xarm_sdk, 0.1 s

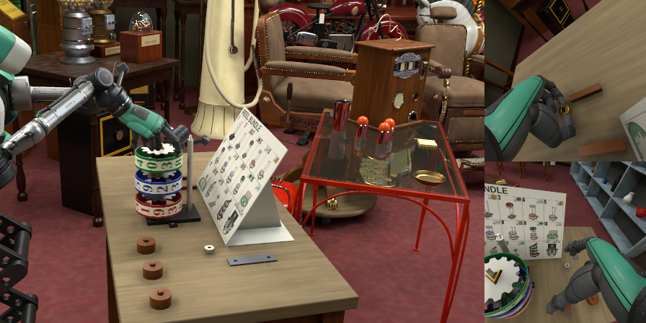R 496 -257 263, 20 35 -92, 87 -49 0, 96, tips 15 -10 124, 24 103 125, 6 104 126, -10 41 65, -22 40 59. L 597 127 -1, 1 1 -100, 19 -98 -1, 7, tips 18 -30 107, 18 -61 109, 6 -44 67, -10 -40 60, -21 -40 54. Base. Camera 308 -1595 736, 28 89 -35, 96 -28 5
right.set_servo_cartesian([495.6, -257.0, 262.7, 179.7, -23.8, 61.1])
right.set_gripper_position(850)
right.move_thumb(14.5, -10.3, 123.6)
right.move_index(23.7, 103.3, 125.0)
right.move_middle(6.5, 104.2, 125.5)
right.move_ring(-9.6, 41.0, 64.6)
right.move_little(-21.8, 39.6, 58.7)
left.set_servo_cartesian([597.1, 126.6, -0.6, -179.6, -0.6, 11.1])
left.set_gripper_position(64)
left.move_thumb(18.3, -30.0, 106.8)
left.move_index(17.9, -60.9, 108.5)
left.move_middle(6.5, -43.6, 67.3)
left.move_ring(-9.6, -39.6, 59.6)
left.move_little(-21.3, -39.9, 54.1)
base.move(0.0, 0.0, 0.0)

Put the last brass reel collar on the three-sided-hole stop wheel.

right.set_servo_cartesian([495.9, -309.4, 268.3, 180.2, -25.4, 62.4])
right.move_thumb(14.7, -11.0, 123.2)
right.move_index(23.9, 104.2, 125.0)
right.move_middle(6.5, 104.4, 125.2)
right.move_ring(-9.6, 40.0, 65.6)
right.move_little(-21.7, 39.7, 58.9)
left.set_servo_cartesian([597.0, 126.4, -0.9, -179.6, -0.6, 11.1])
left.set_gripper_position(0)
left.move_thumb(17.4, -35.5, 103.9)
left.move_index(19.5, -51.0, 103.6)
left.move_middle(6.5, -43.6, 65.3)
left.move_ring(-9.7, -40.2, 57.9)
left.move_little(-21.0, -40.0, 53.4)
base.move(0.0, 0.1, 0.0)
